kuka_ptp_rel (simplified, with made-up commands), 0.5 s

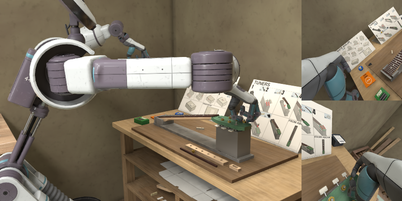R joints 121 45 -99 106 57 -99 113, 768 -240 168, 0 0 -100, 61 -80 0, 1, tips 23 42 134, 28 74 136, 9 54 80. L joints 114 97 -67 121 85 -72 26, 561 517 352, 1 0 -100, -100 0 -1, 42, tips 22 -16 147, 21 -101 148, 9 -55 93. Torso joints 426. Base. Camera -19 -1274 566, 33 92 -23, 94 -35 -4

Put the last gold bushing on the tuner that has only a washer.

R: PTP_REL {A1 0.62, A2 0.13, A3 0.71, A4 0.15, A5 0.61, A6 -0.80, A7 -0.58}
R: GRIP(7.1)
R: SET_thumb({thumb_x 1.3, thumb_y -2.6, thumb_z -0.1})
R: SET_index({index_x -2.3, index_y 4.7, index_z -1.0})
R: SET_middle({middle_x 0.0, middle_y -0.8, middle_z 12.2})
